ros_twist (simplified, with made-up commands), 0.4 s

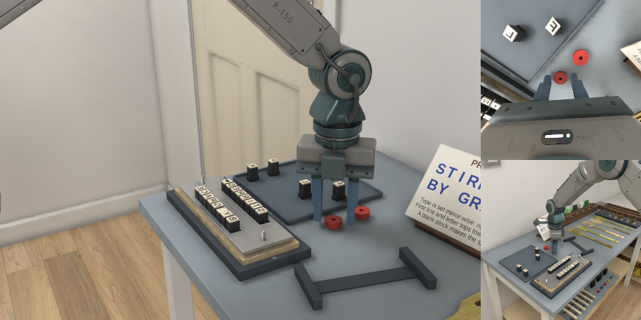R 657 -61 23, -1 1 -100, 81 -58 -1, 38. Base. Camera 283 -721 440, 30 87 -39, 94 -34 -5

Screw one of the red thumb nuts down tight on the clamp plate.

twist: {linear: {x: 0.000, y: 0.000, z: -0.015}, angular: {x: 0.00, y: 0.00, z: 0.00}}
gripper: {position: 0.000}
cmd_vel: {linear: {x: 0.000, y: 0.000}, angular: {z: 0.000}}
